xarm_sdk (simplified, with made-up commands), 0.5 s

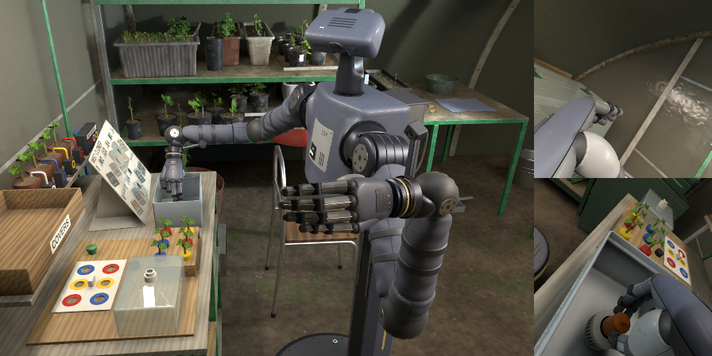R 477 -426 72, 0 -1 -100, 25 97 -1, 20, tips 16 29 124, 24 64 125, 7 64 125, -10 40 60, -21 40 55. L 360 487 529, 86 -49 -13, -50 -79 -36, 96, tips 15 12 123, 21 -106 124, 4 -106 125, -13 -107 122, -28 -104 102. Base. Camera 564 1028 828, -25 -87 -43, -96 27 0
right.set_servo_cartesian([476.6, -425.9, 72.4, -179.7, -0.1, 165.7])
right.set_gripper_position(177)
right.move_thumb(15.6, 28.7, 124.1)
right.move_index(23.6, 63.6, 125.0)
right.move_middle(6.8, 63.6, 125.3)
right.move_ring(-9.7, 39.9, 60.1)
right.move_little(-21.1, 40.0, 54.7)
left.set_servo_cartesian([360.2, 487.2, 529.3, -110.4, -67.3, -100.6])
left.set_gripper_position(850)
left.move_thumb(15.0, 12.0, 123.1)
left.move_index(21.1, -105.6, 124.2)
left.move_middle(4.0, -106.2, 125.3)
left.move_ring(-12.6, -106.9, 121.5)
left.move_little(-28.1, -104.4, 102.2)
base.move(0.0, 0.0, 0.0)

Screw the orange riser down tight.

right.set_servo_cartesian([476.2, -425.3, 72.0, -179.7, 0.2, 103.8])
right.set_gripper_position(47)
right.move_thumb(17.5, 50.7, 116.4)
right.move_index(21.7, 53.3, 121.4)
right.move_middle(6.0, 52.3, 120.5)
right.move_ring(-9.7, 41.3, 56.5)
right.move_little(-21.4, 41.3, 51.5)
left.set_servo_cartesian([359.8, 486.9, 529.6, -110.3, -67.3, -100.6])
